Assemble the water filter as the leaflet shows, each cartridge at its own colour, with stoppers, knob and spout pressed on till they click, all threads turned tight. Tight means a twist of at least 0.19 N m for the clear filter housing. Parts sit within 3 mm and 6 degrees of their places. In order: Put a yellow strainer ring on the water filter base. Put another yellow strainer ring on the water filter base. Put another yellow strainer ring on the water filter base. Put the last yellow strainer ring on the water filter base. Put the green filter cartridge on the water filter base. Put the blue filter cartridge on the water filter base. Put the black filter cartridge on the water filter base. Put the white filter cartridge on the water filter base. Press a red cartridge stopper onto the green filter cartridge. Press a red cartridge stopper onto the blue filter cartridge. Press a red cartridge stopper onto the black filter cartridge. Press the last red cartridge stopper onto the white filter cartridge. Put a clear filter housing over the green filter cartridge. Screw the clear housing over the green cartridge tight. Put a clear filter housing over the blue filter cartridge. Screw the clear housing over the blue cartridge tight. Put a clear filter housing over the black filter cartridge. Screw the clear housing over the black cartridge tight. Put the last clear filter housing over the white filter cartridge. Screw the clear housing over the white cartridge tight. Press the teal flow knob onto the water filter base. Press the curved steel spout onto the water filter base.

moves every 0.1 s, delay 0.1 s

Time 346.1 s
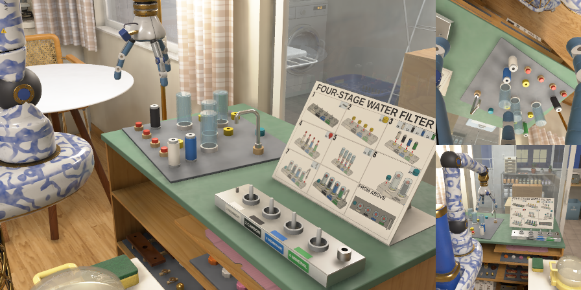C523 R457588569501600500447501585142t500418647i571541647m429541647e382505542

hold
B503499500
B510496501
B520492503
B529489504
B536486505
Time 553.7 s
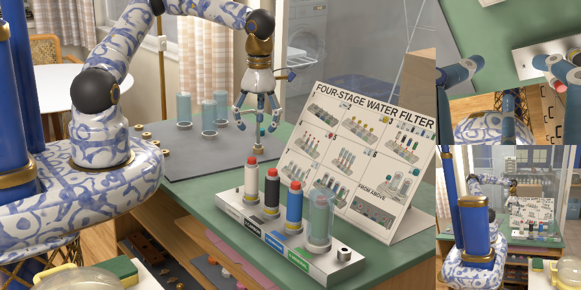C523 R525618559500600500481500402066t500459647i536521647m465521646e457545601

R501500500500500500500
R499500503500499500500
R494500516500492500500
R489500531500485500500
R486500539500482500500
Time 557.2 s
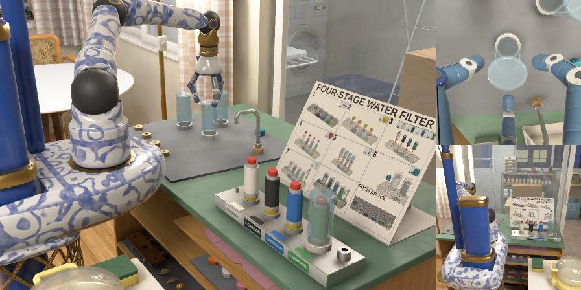C523 R493633656500600500599500486066t500459647i536521647m465521646e425555612

R500504500
hold
hold
R500500500t500505500i495497500m504498500
R500501500
Rt500505500i495497500m504497500
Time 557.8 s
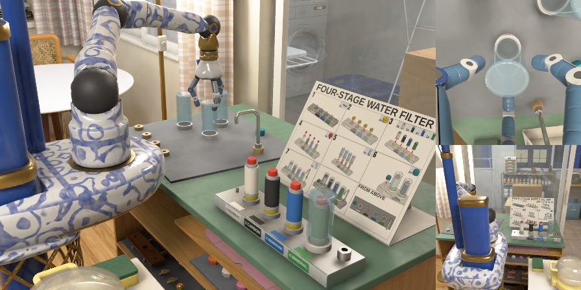C523 R493636656500600500599500486062t500461647i534519647m466520646e425557613

Rt500505500i495497500m504497500
Rt500505500i495497500m504497500
Rt500505500i495497500m504498500
Rt500501500i498499500m501500500
Rt500506498i492495497m507496498
Rt500512496i485491494m514492495
R500497500t500517494i479488491m520488492
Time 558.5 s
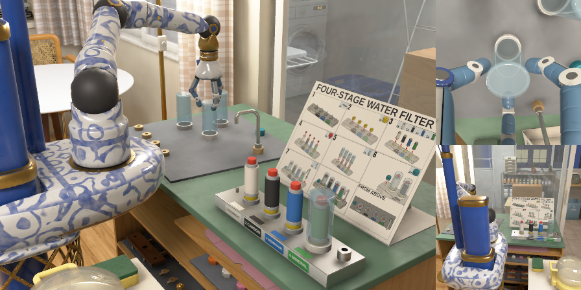C523 R493636656500600500599500486050t500467647i528516647m471517647e425557613

R500485500500498500500
R499471500500495500500
R500458499500492500500
R501450497500490500500e503479489
R503447491500488500500e503478487
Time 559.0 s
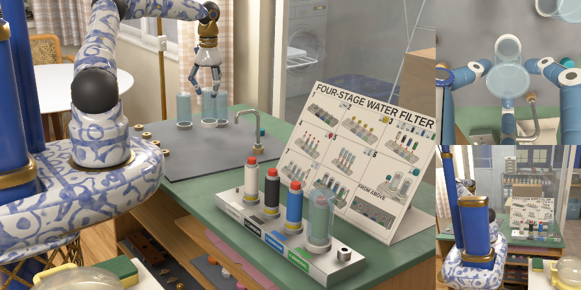C523 R493625656500600500600500493048t500468646i527516647m471516646e425551611

R505448483500487501500e504475485
R510456470500487501500e503473482
R514466459500487500500e501472480
R515478452499487500500e500474480
R516487448499487500500e501476480
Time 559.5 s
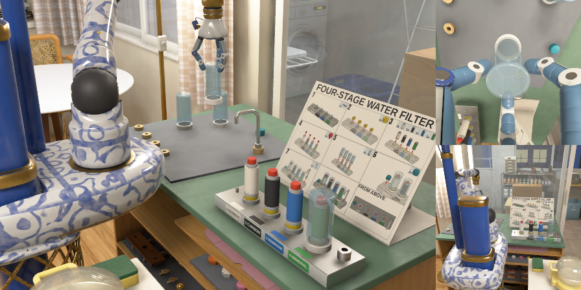C523 R497600641500600501598500518048t500468646i527516647m471516646e426538602

R517494446499487500500e503478480
R518495445499487500500e505480479
R517496445499487500500e507481479
R518496445499487500500e509481478
R518496445499487500500e510482478
